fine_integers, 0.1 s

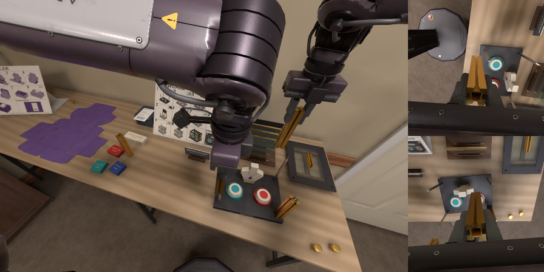R 479 -230 372, 0 0 -100, -17 -98 0, 24. L 335 -33 327, -1 0 -100, 98 -18 -1, 24. Base. Head 3 46. Camera 137 2 641, 69 4 -72, 5 -100 0
47870,-23032,37159,-31257,2731,54,2377,33466,-3263,32683,-24048,-20119,95,2377,0,0,0,514,7968

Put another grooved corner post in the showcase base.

47759,-22990,37272,-31268,2729,20,1475,35658,-4020,32585,-24071,-20152,65,1465,2,3,-2,537,7969
